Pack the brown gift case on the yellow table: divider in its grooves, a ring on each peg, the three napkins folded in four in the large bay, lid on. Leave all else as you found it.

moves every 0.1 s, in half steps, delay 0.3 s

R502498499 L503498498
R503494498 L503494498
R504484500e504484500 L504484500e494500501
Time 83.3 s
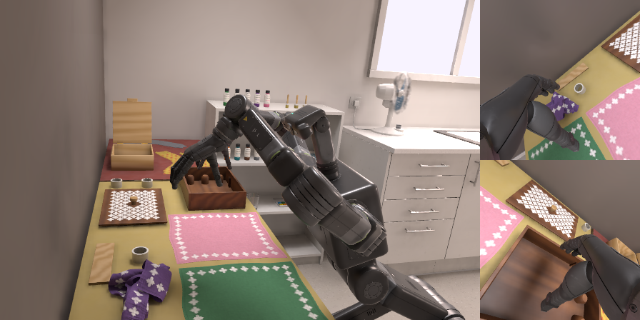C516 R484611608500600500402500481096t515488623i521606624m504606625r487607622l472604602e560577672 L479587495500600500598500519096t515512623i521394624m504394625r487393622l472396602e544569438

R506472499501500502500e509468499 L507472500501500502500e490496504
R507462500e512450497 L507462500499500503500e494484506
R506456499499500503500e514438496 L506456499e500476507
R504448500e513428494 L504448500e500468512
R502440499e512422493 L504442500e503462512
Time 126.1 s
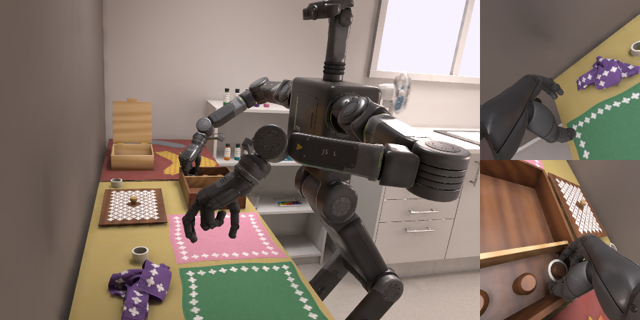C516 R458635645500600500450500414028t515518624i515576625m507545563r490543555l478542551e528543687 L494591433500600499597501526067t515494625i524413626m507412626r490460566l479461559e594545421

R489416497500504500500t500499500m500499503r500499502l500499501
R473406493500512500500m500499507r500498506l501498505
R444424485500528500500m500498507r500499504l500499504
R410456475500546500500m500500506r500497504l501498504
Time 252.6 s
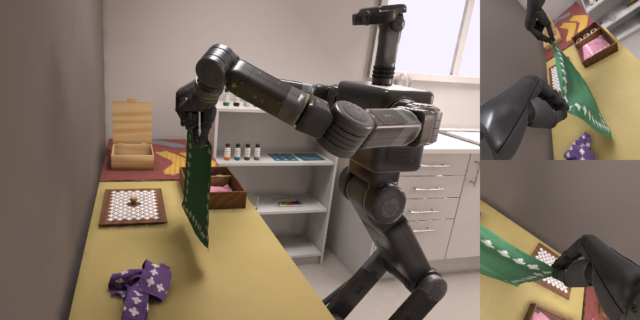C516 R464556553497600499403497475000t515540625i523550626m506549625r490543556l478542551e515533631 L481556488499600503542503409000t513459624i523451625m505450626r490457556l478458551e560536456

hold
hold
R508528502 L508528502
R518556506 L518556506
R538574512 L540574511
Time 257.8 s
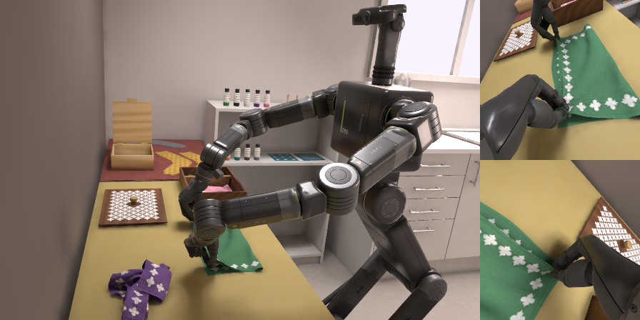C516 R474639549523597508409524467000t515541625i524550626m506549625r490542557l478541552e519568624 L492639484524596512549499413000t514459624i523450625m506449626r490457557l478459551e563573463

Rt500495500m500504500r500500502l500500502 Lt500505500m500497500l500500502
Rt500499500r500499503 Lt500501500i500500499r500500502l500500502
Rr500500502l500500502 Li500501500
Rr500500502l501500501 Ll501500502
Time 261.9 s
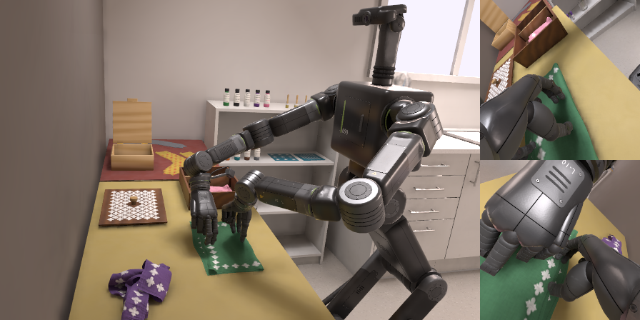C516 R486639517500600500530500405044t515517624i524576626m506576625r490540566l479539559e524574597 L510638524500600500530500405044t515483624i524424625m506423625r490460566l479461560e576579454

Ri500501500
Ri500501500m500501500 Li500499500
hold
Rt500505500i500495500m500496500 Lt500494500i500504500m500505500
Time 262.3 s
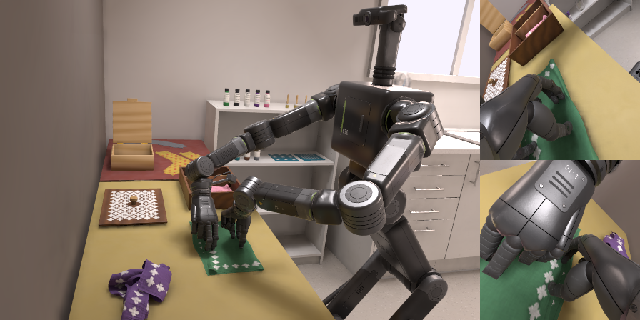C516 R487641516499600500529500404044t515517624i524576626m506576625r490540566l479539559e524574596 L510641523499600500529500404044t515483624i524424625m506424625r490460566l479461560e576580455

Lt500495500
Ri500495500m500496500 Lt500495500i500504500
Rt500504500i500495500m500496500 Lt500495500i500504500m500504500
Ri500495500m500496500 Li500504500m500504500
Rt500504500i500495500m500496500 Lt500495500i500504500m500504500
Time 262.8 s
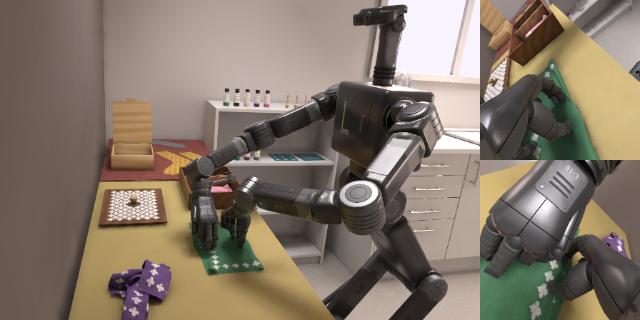C516 R487641516499600500529500404037t515521624i524572625m506573625r490540566l479539559e524574596 L510641523499600500529500404038t515480624i524427625m506428625r490460566l479461560e576580455

Rt500504500i500495500m500496500 Lt500495500i500504500m500504500
Rt500504500i500495500m500496500 Lt501495500i500504500m500504500
Rt500504500i500495500m500496500 Lt501495500i500504500m500504500
Rt500504500i500495500m500496500 Lt501495500i500504500m500505500
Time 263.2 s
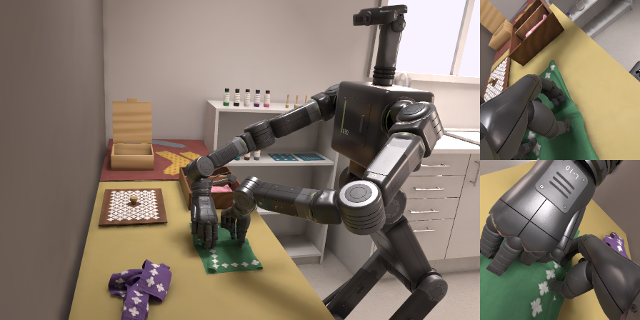C516 R487641516499600500529500404029t515524624i524567625m506568625r490540566l479539559e524574596 L510641523499600500529500404029t514476625i524432625m506432625r490460566l479461560e575580455

Rt500504500i500495500m500496500 Lt500495500i500504500m500505500
Rt500505500i500495500m500496500 Lt500495500i500504500m500505500
Rt500505500i500495500m500496500 Lt500494500i500504500m500505500
Rt500505500i500495500m500496500 Lt501494500i500504500m500505500
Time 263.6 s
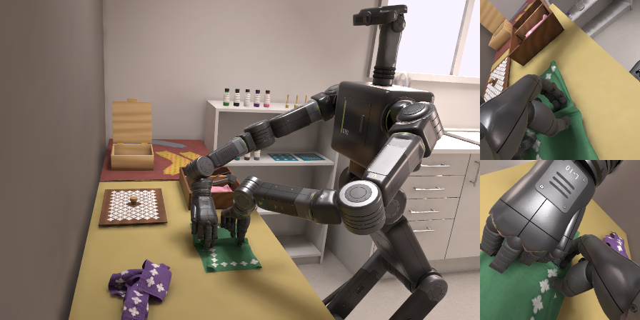C516 R487641516499600500529500404019t515528624i524561625m506562625r490540566l479539559e524574596 L510641523499600500529500404020t515471625i524437625m506438625r490460566l479461560e575580455

Rt500505500i500494500m500496500 Lt501494499i500504500m500505500
Rt500505500i500494500m500496501 Lt501493499i500504500m500505500
Rt500506500i500494499m500496500 Lt501494500i500505500m500505500
Rt500506500i499493498m500495500 Lt501494500i500505500m500505500
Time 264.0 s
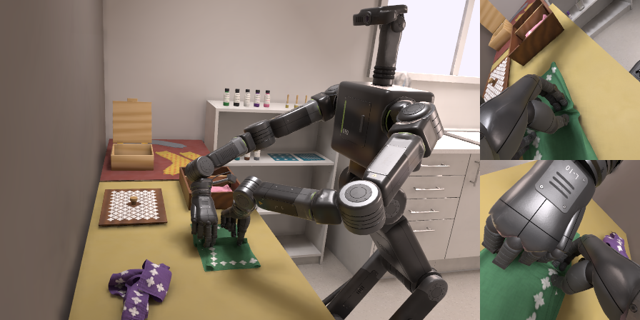C516 R487641516499600500529501404009t515533625i524556626m506557625r490540566l479539559e524574596 L510641523499600500529500404009t514467625i524442625m506444625r490460566l479461560e575580455

Rt500507499m500495499 Lt501499499i500505500m500506499
Rt500503499i499498499m500494500 Li500506500m500506499
Rm500494499 L504506500i499506499m500501499
Rt501509498i498496499m500498499 Lt501492499i499502499m499502499
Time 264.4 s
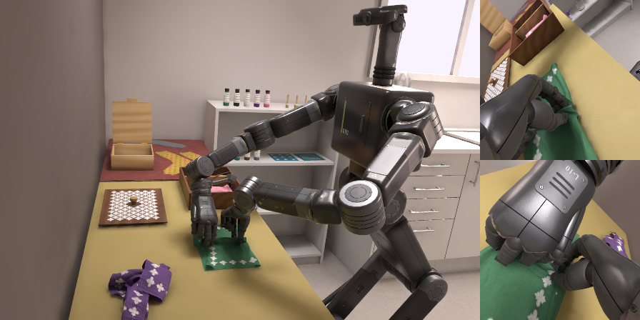C516 R487641516499600500529501404002t514536626i525551626m506553626r490540566l479539559e524574596 L509641523499600500529500404003t514464626i524446626m507448626r490460566l479461560e575580455

Rt501517496i498493498m499496497r500500498l500500498 Lt501485496i498503498m499505497r500500498l500500498
Rt502523492i497489496m499493495r500500497 Lt502479494i498506497m499508496r500500497l500500497
Rt502523492i497488496m499491495r500500497l501500497 Lt503478492i498507496m499510495
Rr500500497 Lr500500497l501499497
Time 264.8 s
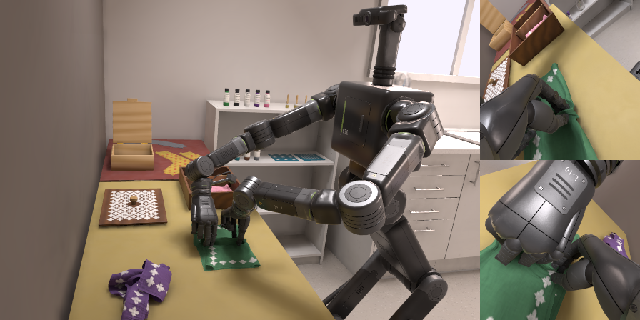C516 R487641516499600500529501404001t515535626i524552626m507551626r490540566l479539559e524574596 L510641523499600500529500404000t514466625i524451625m506450626r490460566l479461560e576580455

R501488506r500500497l501500498 L503488501r500500497
R501456506t502523492m498490495r500500497l500500498 L504456502r500500497l501499498
R499420505500500500500r500500497l500500498 L503418501r500500497l500500498e492460479
R501394502i496490496l500500498 L504394502l500500498
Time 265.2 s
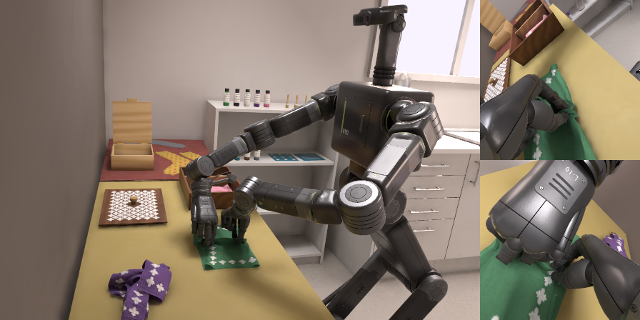C516 R487641516499600500529501404000t515537626i525551626m507552626r490540562l479539556e524574596 L510641523499600500529500404000t514465625i523451625m507450626r490460563l479460556e576580455

R502386503r500501497l500501498 L504386502r500499497l500500498
R501382502l500501498 L504384502l500499498
R499382503e481442514 L501384502r500499498
R501384502r499501499l500501499e482438509 L501386502r500499498l500499499
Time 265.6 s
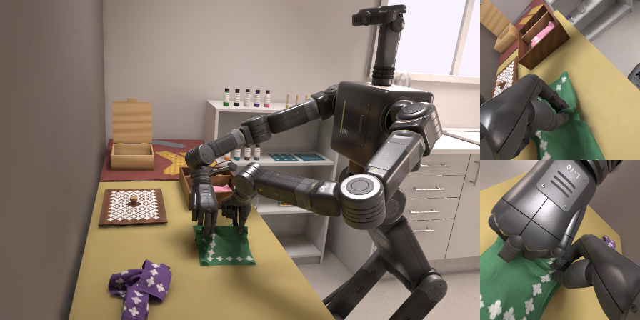C516 R487626516499600501529501404000t514537626i525549625m505552626r490540559l479540553e520567602 L510626523499600500529500404000t514465625i523451625m507450626r490460559l479460553e574572451

R510394505 L512396504499502498500l500499499
R530412510499502498500r500501499l500501499 L533414508r500499499
R550440516499504498500r500502499 L552444513500504500500r500498499
R564468520500506500500 L568472515500506500500
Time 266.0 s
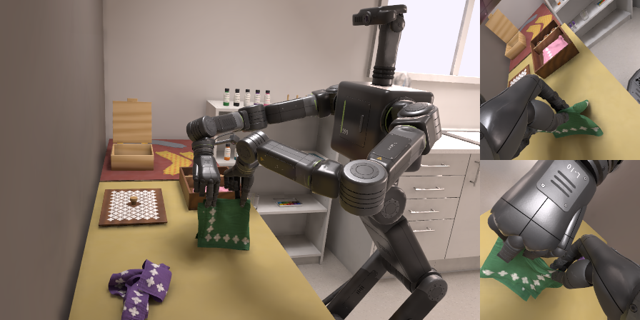C516 R487604516499600501529501404000t514537626i525549625m505552626r490541557l478541551e516556605 L510604523499600500529500404000t514465625i523451625m507450626r490459557l478459551e572562448

R557488517 L559490513
R532498511500502500500 L535498507
L509500504502500499500
L501500502
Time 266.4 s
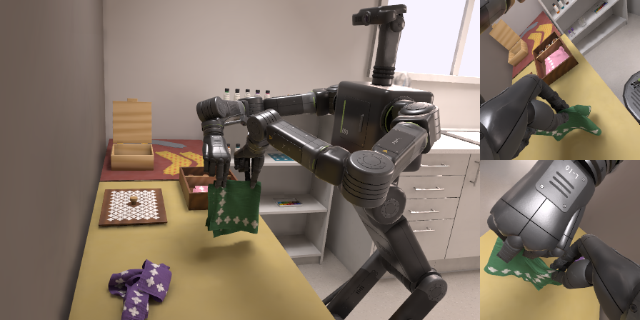C516 R496594519499600501526501403000t514537626i525549625m505552626r490543556l478542551e515554614 L520594525499600499526500403000t514465625i523451625m507450626r490457556l478458551e575560445

R498500501 Le499494498
hold
hold
hold
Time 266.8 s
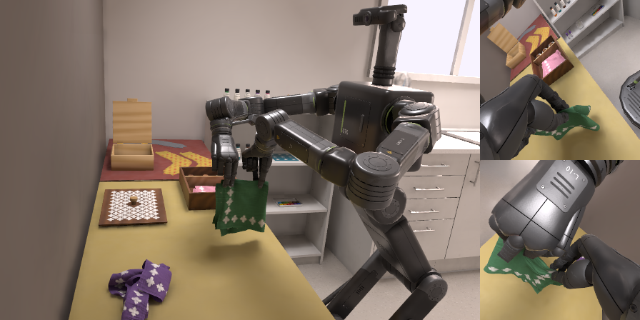C516 R499594519500600500526500403000t514537626i525549625m505552626r490543556l478542551e515554614 L522594525500600500525500403000t514465625i523451625m507450626r490457556l478458551e575560444

hold
hold
B500495500
B500484500
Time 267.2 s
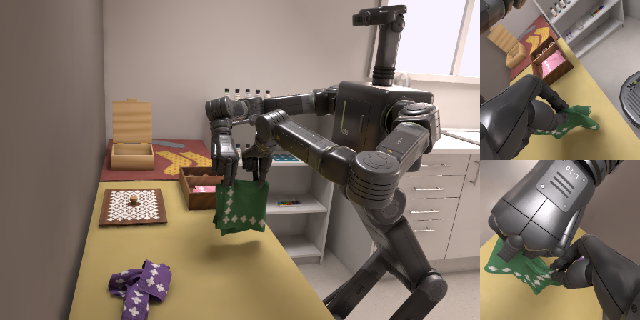C516 R499594519500600500526500403000t514537626i525549625m505552626r490543556l478542551e515554614 L522594525500600500525500403000t514465625i523451625m507450626r490457556l478458551e575559444

B501470500
B501457500
Li498507497 B501447500
L500498507 B501440500
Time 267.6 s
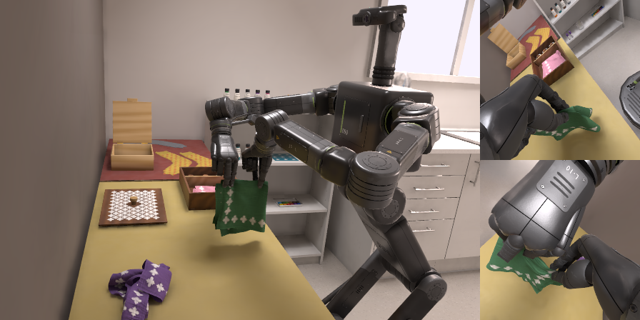C516 R498594522500600501526501403000t514537626i525549625m505552626r490543556l478542551e513554620 L521594528500600501526501403000t514465625i523451625m507450626r490457556l478458551e574559450

B502437500
Lt503478492 B502437500
R503498493500500500500 B501440501
B501447501
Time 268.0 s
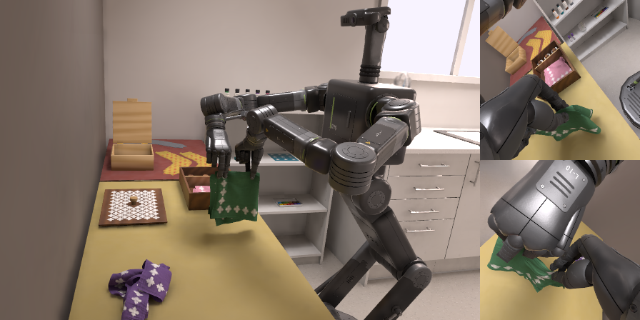C516 R491594545500600500526500403000t514537626i525549625m505552626r490543556l478542551e507555643 L515594551500600500525500403000t514465625i523451625m507450626r490457556l478458551e567559472

B501456500
B501468500
B500482500
hold
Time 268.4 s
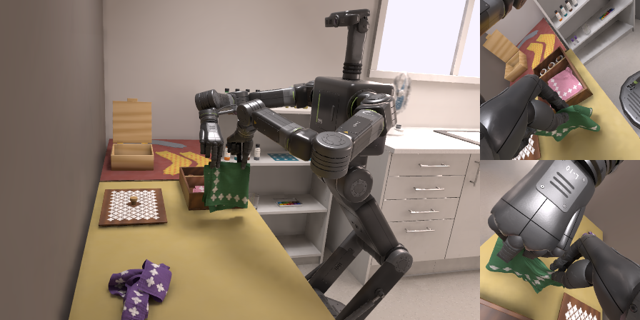C516 R485594567500600500526500403000t514537626i525549625m505552626r490543556l478542551e501555664 L508594574500600500526500403000t514465625i524451625m507450626r490457556l478458551e561559494

hold
hold
hold
hold
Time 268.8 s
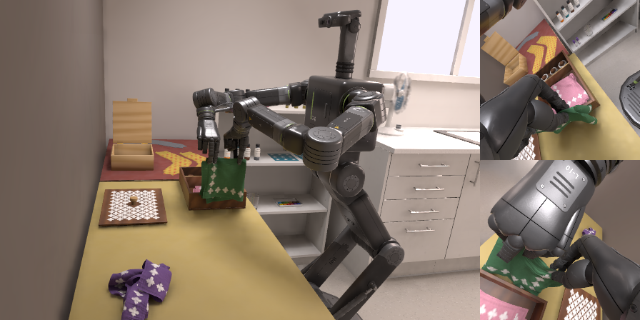C516 R483594574500600500526500403000t514537626i525549625m505552626r490543556l478542551e500554668 L506594580500600500525500403000t514465625i524451625m507450626r490457556l478458551e561559498

hold
hold
hold
hold
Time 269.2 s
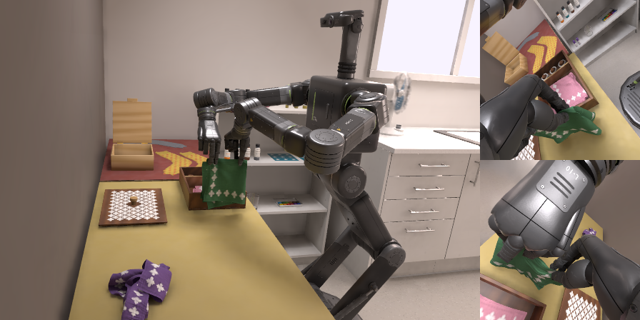C516 R484594573500600500526500403000t514537626i525549625m505552626r490543556l478542551e500555668 L507594579500600500526500403000t514465625i524451625m507450626r490457556l478458551e560559498

L503498501
hold
hold
hold
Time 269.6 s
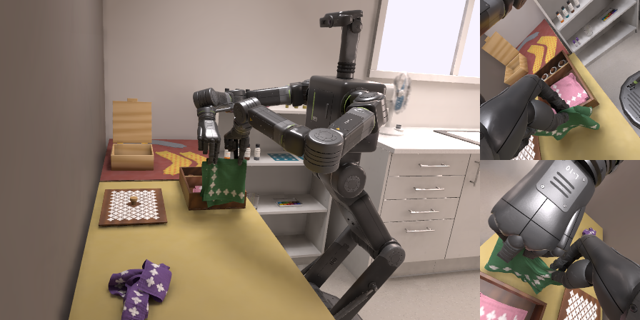C516 R484594573500600500526500403000t514537626i525549625m505552626r490543556l478542551e500555668 L507594579500600500526500403000t514465625i524451625m507450626r490457556l478458551e560559498

hold
hold
hold
hold
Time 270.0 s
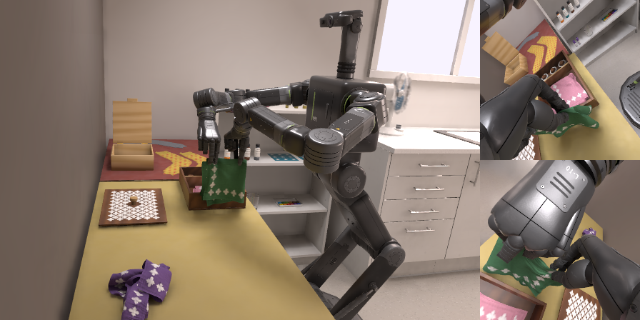C516 R483594573500600500526500403000t514537626i525549625m505552626r490543556l478542551e500555668 L507594579500600500526500403000t514465625i524451625m507450626r490457556l478458551e560559498

hold
hold
hold
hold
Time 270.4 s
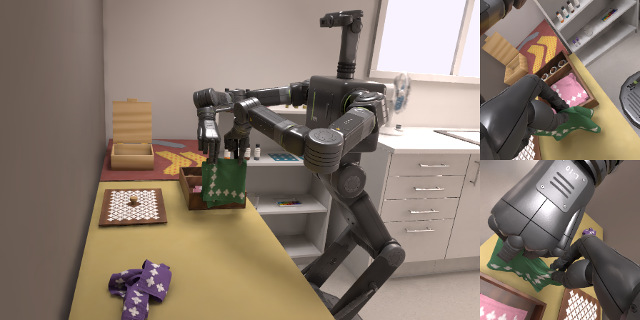C516 R484594573500600500526500403000t514537626i525549625m505552626r490543556l478542551e500555668 L507594579500600500526500403000t514465625i524451625m507450626r490457556l478458551e560559498

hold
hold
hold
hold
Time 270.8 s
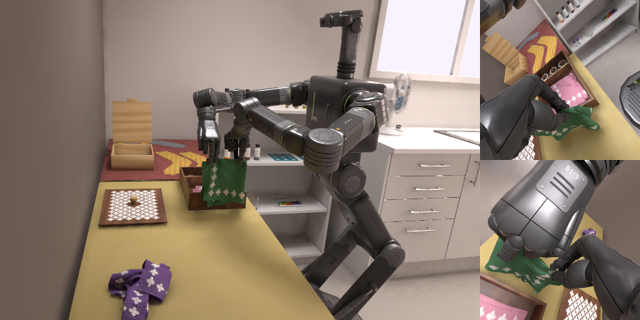C516 R484594573500600500526500403000t514537626i525549625m505552626r490543556l478542551e500555668 L507594579500600500526500403000t514465625i524451625m507450626r490457556l478458551e560559498

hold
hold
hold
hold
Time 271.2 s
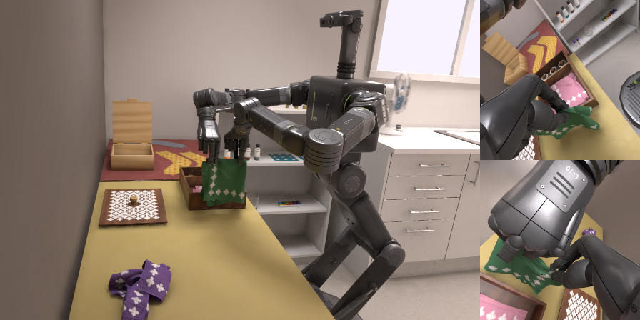C516 R484594573500600500526500403000t514537626i525549625m505552626r490543556l478542551e500555668 L507594579500600500526500403000t514465625i524451625m507450626r490457556l478458551e560559498

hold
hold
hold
R496502528 L496502528
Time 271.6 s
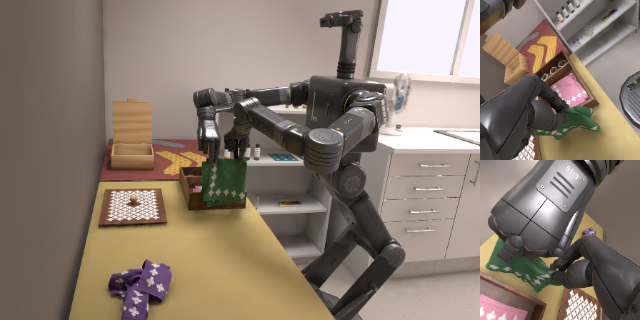C516 R484594573500600500526500403000t514537626i525549625m505552626r490543556l478542551e500555668 L507594579500600500526500403000t514465625i524451625m507450626r490457556l478458551e560559498

R488508554 L490508553
R484518573 L486518572
R484526573 L486526572
R485538568 L488536568
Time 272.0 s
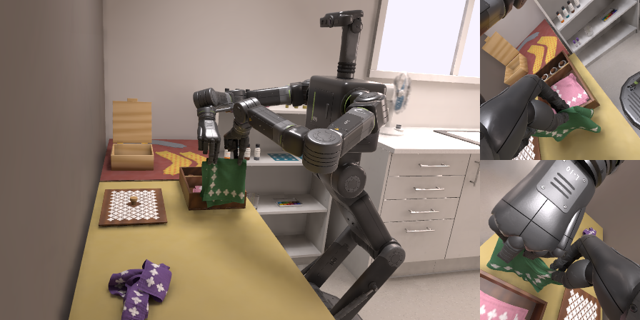C516 R483595577500600500526500403000t514537626i525549625m505552626r490543556l478542551e500555672 L506595583500600500525500403000t514465625i524451625m507450626r490457556l478458551e557560501

R485544560 L488544561
R486548558 L489550558
R487550559e514520543 L487552559
R487550559e514516543 L487550559
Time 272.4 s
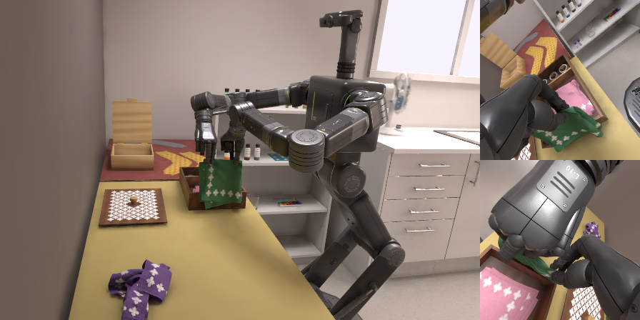C516 R479601590500600500526500403000t514537626i525549625m505552626r490543556l478542551e502560682 L502601596500600500525500403000t514465625i524451625m507450626r490457556l478458551e550564509

R487552559 L488550561
R486552558 L490550560
R486550558 L489550558e480522552
R485550556 L488552557e483520553
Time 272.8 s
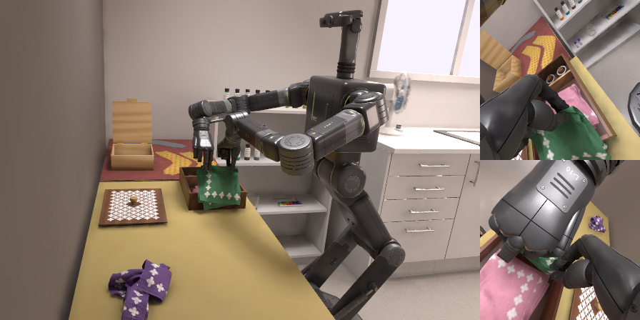C516 R476612602500600500526500403000t514537626i525549625m505552626r490543556l478542551e505563691 L499612608500600500525500403000t514465625i524451625m507450626r490457556l478458551e545569519

R487552555 L488554557
R488552554 L489554556
R488552554 L491554555
R489548547 L490550548
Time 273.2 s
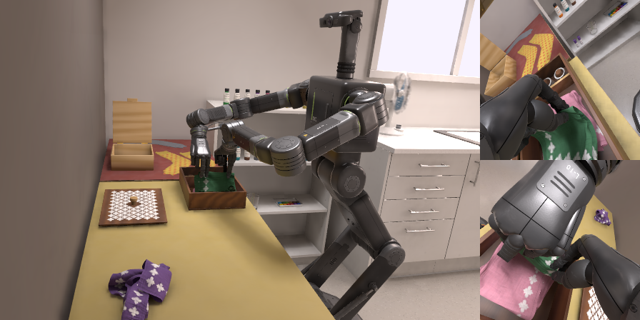C516 R473622613500600500526500403000t514537626i525549625m505552626r490543556l478542551e509567697 L496622619500600500525500403000t514465625i524451625m507450626r490457556l478458551e541574529

R491546538 L493548542
R493528523 L496530524
R498510508 L501512509
hold
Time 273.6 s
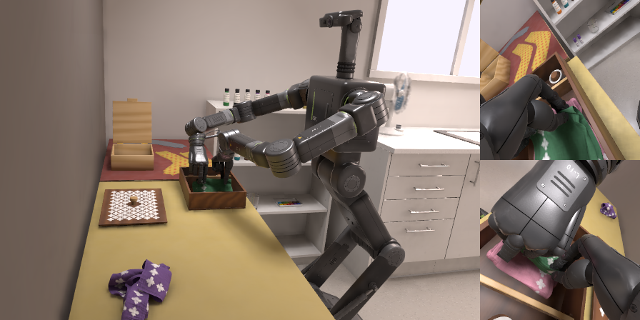C516 R471632622500600500526500403000t514537626i525549625m505552626r490543556l478542551e512571701 L494632629500600500525500403000t514465625i524451625m507450626r490457556l478458551e540579540

hold
hold
Rt502521492i496492497m501492495r500500501l500500501 Lt502480494i498505498m499508496r499500501l500500501
Rt502510496i499503501m501500498r500498503l500500503 Lt502490497i500496501m499500498r499500503
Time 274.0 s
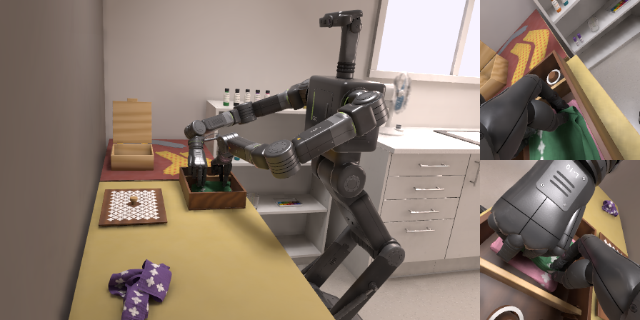C516 R470634624500600500526500403000t514537626i525549625m505552626r490543556l478542551e512572701 L494634630500600500525500403000t514465625i524451625m507450626r490457556l478458551e540579541

Rt501498498i500509500m501508499r500499505l501498506 Lt501501498i500489500m499490499r500502507l501501504
Rt500493499i500512500m500511500r500499505l501498507 Lt501505499i501487501m499488499r500502508l501502505
Rt500490500i499513500m500510501 Lt501508500i501486500m500488500
Rt500494500i499507499m500505500r500500502l500499503 Lt500505501i500493500m500495501r500501503
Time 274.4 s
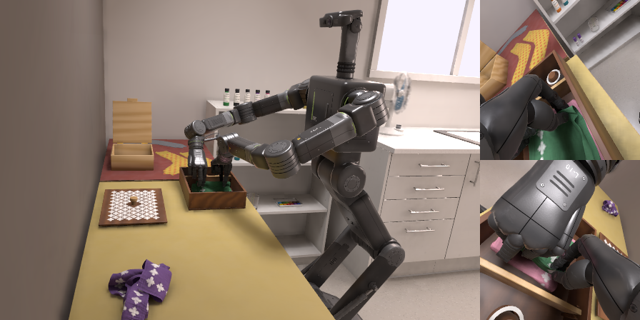C516 R470634624500600500526500403001t515539624i525554627m506555625r490542559l478541554e512572701 L494634630500600500525500403001t515463624i523447626m506446625r490458559l478458553e540579541

Rt500498500i499501499m500501500r500500502 Li500498499r500500502l500500502
Rr500500502 Li500501499r500500501
R503480498r500500502 L502478499r500500501l500500502
R503450498 L502444499
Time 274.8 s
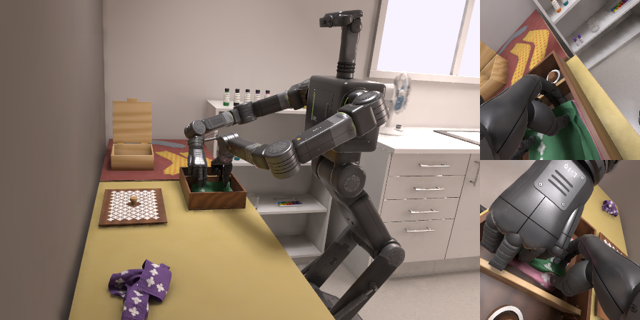C516 R470634624500600500526500403019t515530624i524564625m507564625r490541563l478539559e512572701 L494634630500600500526500403019t515470624i524436626m506436626r490460565l478460557e540579541

R501416502500504500500r500499501 L500412493500498500500l500501501
R501398506500508500500r500499501e493452527 L501402478500494500500
R503404517500520500500 L499414452500486500500l501501501e496458451
R506424529500536500500 L494444417500474500500e513468426
